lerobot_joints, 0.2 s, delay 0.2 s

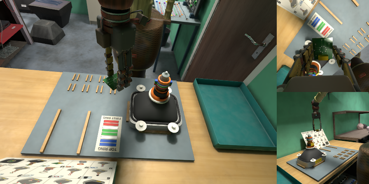R joints -1 26 18 74 0 61 41, 708 15 1076, 1 0 -100, -64 -77 -1, 56. Torso joints 253. Base. Camera 1040 96 1400, -66 -1 -75, -13 99 10
{"j1.pos": -1.1, "j2.pos": 26.2, "j3.pos": 18.3, "j4.pos": 73.5, "j5.pos": 0.2, "j6.pos": 61.3, "j7.pos": 41.0, "grip.pos": 43, "t1.pos": 253.5, "forward.pos": 0.0, "left.pos": 0.0, "turn_left.pos": 0.0}

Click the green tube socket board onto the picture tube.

{"j1.pos": -2.5, "j2.pos": 15.3, "j3.pos": 19.9, "j4.pos": 83.2, "j5.pos": 0.2, "j6.pos": 62.0, "j7.pos": 27.1, "grip.pos": 37, "t1.pos": 253.5, "forward.pos": 0.0, "left.pos": 0.0, "turn_left.pos": 0.0}
